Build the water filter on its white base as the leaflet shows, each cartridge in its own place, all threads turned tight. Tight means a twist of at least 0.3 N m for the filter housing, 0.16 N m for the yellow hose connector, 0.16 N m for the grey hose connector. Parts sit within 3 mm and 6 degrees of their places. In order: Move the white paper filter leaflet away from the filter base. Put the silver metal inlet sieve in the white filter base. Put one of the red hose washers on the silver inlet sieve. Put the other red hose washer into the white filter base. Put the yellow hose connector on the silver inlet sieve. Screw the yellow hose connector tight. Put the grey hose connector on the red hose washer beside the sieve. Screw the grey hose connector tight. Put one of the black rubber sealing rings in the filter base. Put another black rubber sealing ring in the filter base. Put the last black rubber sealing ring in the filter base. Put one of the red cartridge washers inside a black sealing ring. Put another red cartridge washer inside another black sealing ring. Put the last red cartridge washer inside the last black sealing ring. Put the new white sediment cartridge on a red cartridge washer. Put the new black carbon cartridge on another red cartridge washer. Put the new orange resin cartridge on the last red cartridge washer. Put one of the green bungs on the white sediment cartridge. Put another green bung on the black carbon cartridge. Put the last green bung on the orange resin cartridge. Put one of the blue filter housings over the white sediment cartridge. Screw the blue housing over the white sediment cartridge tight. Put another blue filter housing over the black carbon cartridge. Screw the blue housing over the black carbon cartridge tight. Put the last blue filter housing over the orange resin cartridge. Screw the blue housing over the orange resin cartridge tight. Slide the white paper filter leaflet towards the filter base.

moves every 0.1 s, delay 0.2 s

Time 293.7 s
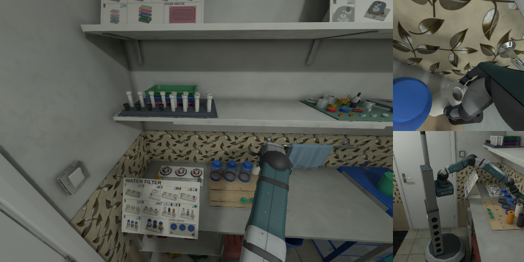C530 R618675434500600501546499589031t515514624i516578625m506544564e572585335

R455486525501493500500
R450490518501492500500
R448491512501492500500
R446492506501492500500
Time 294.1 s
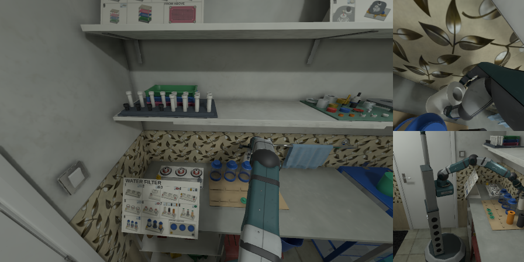C530 R601668446501600503535497593032t515514624i516578625m506545563e565586339

R445494503501492500500
R444495503500492500500
R445496503500492500500
R444496503500492500500
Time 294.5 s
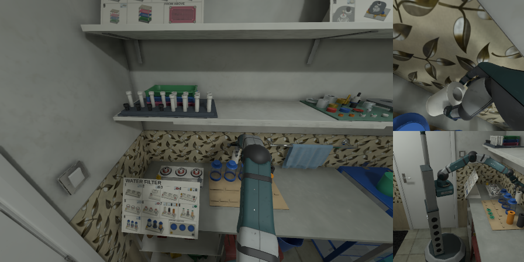C530 R578666449501600504524495597032t515514624i516578625m506545563e556581339

R444496503499492500500
R444496503499492500500
R445497502499492500500
R445497500500492500500
